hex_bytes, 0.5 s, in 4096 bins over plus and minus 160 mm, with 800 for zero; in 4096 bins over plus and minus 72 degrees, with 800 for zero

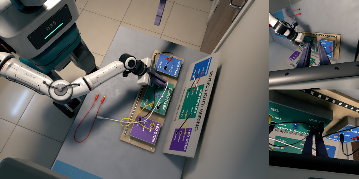R 167 1006 411, 71 70 -11, 16 0 99, 10. L 121 824 648, -21 74 -63, 20 67 72, 23. Camera 1071, 2 94 35, 100 -2 0

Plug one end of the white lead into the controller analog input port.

8008018008027FB7FED228008017FF800800800D22
